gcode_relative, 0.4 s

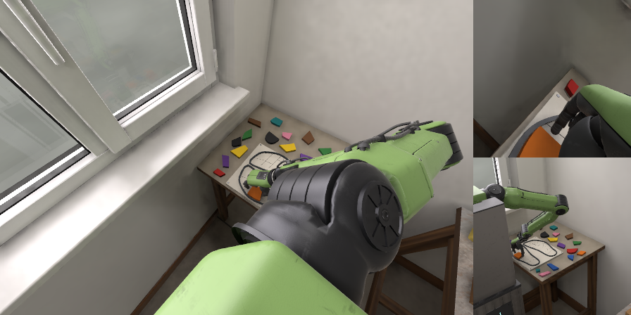R 248 -342 36, 0 -6 -100, 97 25 -2, 36, tips 15 11 124, 15 82 125, 6 44 74, -10 41 66. Base. Head -49 56. Camera 97 -54 726, 37 -43 -82, -75 -66 0

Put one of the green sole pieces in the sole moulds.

G91 G1 X-0.2 Y-0.2 Z2.6 A0.0 B0.0 C0.0 S36.1
